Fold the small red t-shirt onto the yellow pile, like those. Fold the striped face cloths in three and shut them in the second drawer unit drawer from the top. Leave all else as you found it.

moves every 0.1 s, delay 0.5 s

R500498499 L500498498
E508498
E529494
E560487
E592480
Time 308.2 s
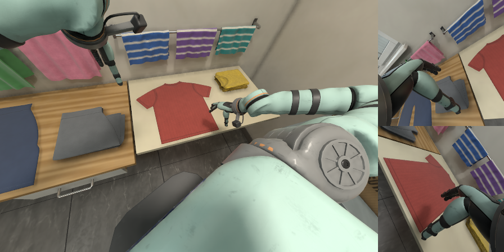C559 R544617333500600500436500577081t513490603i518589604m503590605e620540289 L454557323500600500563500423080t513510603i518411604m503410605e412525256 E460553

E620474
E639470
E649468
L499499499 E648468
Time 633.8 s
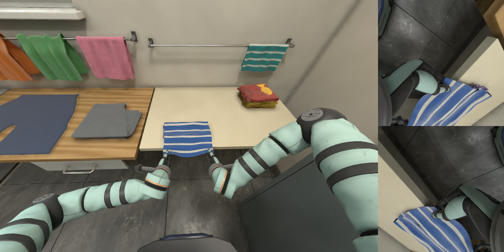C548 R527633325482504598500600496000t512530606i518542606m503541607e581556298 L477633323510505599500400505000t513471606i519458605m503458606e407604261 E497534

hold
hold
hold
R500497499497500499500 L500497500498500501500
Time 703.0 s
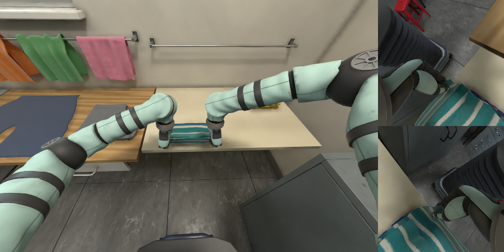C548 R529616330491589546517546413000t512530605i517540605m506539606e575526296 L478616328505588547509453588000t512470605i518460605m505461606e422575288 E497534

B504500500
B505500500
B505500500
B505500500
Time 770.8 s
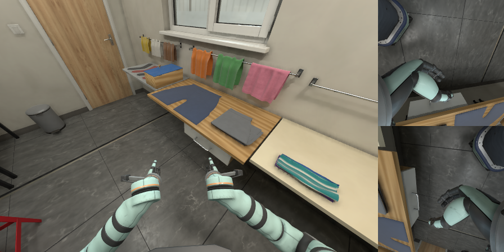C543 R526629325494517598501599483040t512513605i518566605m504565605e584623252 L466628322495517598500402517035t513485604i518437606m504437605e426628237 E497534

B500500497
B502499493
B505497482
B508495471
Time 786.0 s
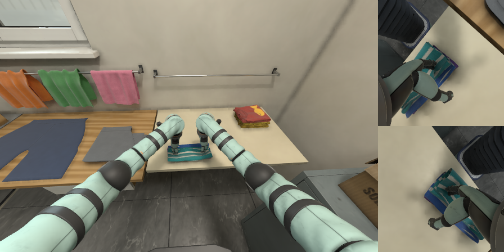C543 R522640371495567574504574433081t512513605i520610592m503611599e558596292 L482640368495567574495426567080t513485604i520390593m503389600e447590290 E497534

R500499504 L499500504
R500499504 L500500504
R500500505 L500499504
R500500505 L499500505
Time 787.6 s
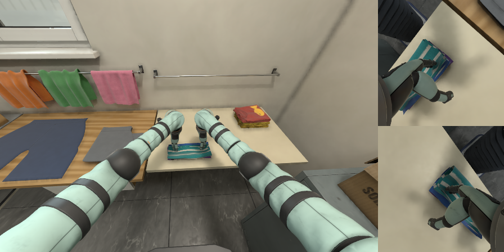C543 R521640378495568573504574432081t513513605i520610592m503617595e551588297 L481640375495568573495426568080t513485604i520390593m503382595e456580294 E497534

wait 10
R500496499 L500496499
R500492499 L500492499
R500487499502500500500 L500487499
R500482497 L500483497
R500481496 L499481496502500500500
R500482497501500499500 L499482496
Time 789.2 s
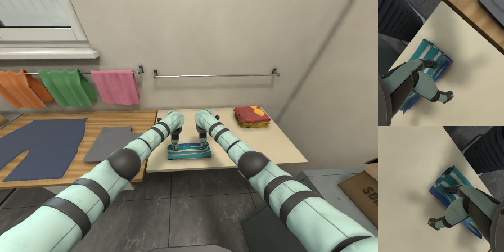C543 R522639378495568573505574432081t513513605i520610592m503617596e552588297 L481639375495567574495426567080t513485604i520390593m503383596e456580294 E497534

R500485497 L500486497
R500489498 L500489498
R501494499
hold
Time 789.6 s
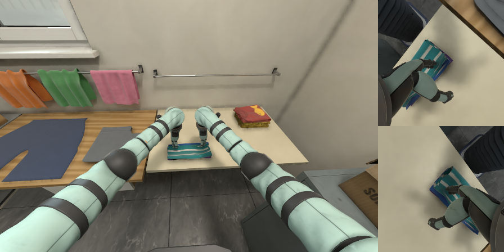C543 R521633377495567574504575434081t512513605i520610592m503615597e554588296 L482633375495566575496425566080t513485604i520390593m503385597e452582294 E497534

R500498498 L499498498
hold
hold
hold
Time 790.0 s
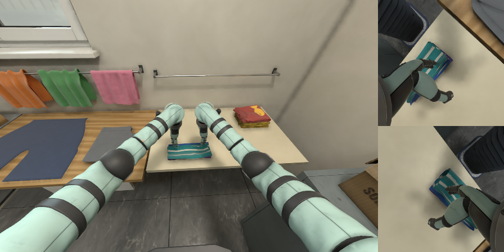C543 R522629377495566575505575434081t512513605i520610592m503615597e554588297 L482629374495566575496425566080t513485604i520390593m503385597e451581294 E497534

R500497498 L500497498
Re500504502 Le500502502
Re501509503 L500497498e497508504
R500498499e502514505 Le496514505
R499496499501500500500e502516506 Le495516506
Re502519507 Le494519508
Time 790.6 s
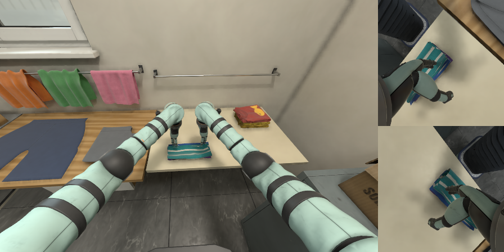C543 R522629377495566575505575434081t512513605i520610592m503615597e554588297 L482629375495566575496425566080t513485604i520390593m503385597e451581294 E497534

R500497499e501520509 Le495520509
Re500520510 Le496521509
Re500518510 Le497519509
R500498499e499517509 Le498517509
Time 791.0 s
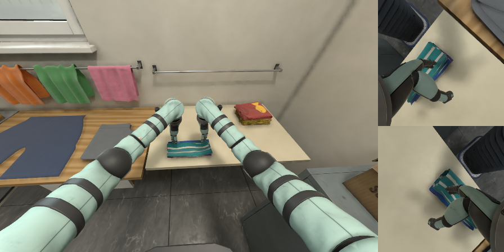C544 R522622374495566575505575434081t512513605i520610592m503615597e556588295 L482623371495566575495425566080t513485604i520390593m503385597e448581293 E497534

Re498514508 L500498498e499514508
R500498498e499510507 L500499498e500511506
R500499498e499506505 L500499498e501506505
Re498502503 Le501502503
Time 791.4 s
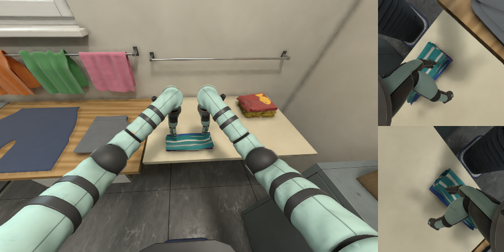C546 R522613369495566575505575435081t512513605i520610592m503615597e557586292 L482613366495566575496425566080t513485604i520390593m503385597e446579290 E497534

hold
hold
hold
hold
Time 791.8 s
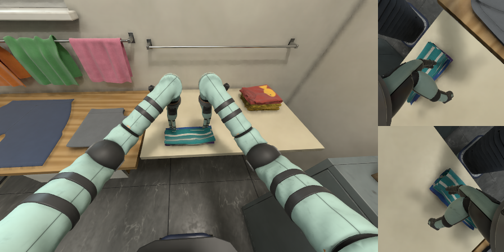C549 R522605364495566575505575435081t512513605i520610592m503615597e557585291 L482605361495566575496425566080t513485604i520390593m503385597e445579289 E497534

R500499502 L499498503
R499497507501500500500 L498497508501500500500
R499497513502500501500 L498497512502500500500
R499497516503500501500 L498497516503500501500
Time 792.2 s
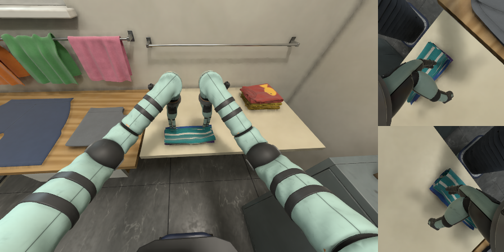C549 R522604364495566575505575435081t512513605i520610592m503615597e557585291 L482604361495566575496425566080t513485604i520390593m503385597e445579289 E497534

R499497517503500500500 L498498518504500501500
R499500517503500500500 L498499517504500500500
R499506515503500501500 L498504515503500500500
R499511512503500501500 L498511512503500500500
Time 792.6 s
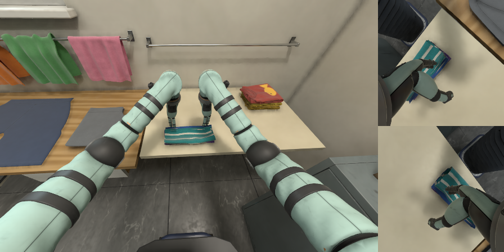C549 R522604368495565576504576435081t512513605i520610592m503615597e556583293 L482604365495565576496424565080t513485604i520390593m503385597e446576290 E497534

R500515506502500500500 L499516506
R500516501 L500517501
R500514499 L499514498
R500510498 L499509497
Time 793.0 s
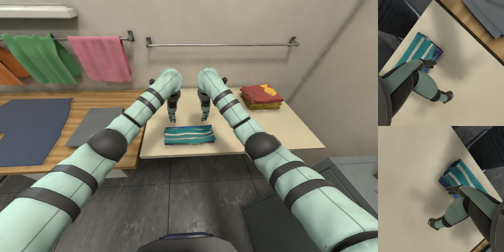C549 R521605376495562578504579438081t512513605i520610592m503615597e554577295 L481605374494562578496421562080t513485604i520390593m503385597e450570292 E497534

R500504497 L499504497
R500500497
R500499498
hold
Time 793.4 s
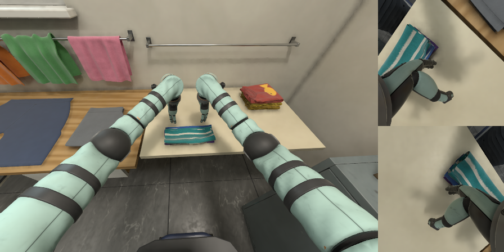C549 R521612378495561579504580440081t512513605i520610592m503615597e553577295 L481612376494560580496420560080t513485604i520390593m503385597e452570291 E497534

L500499498
hold
R500499498
L499499497
R500499498 L499500497
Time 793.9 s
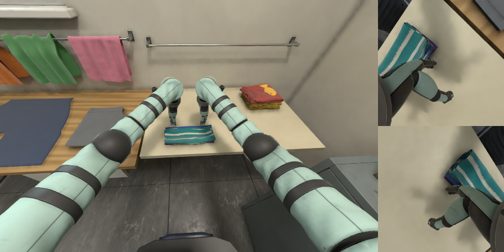C549 R521614378495560580504580440081t512513605i520610592m503615597e553578294 L481614376494560580496420560080t513485604i520390593m503385597e452572291 E497534

R500500498
L500499498
R500499498 L500499498
R500499498 L500499497
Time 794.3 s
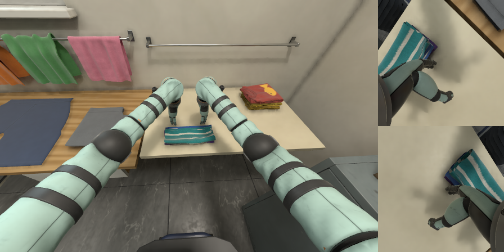C549 R521614378495560579504580440081t512513605i520610592m503615597e553578294 L481614376494560580496420560080t513485604i520390593m503385597e452572291 E497534

R500499498 L499500497
R500500498
L499499497
L500499497
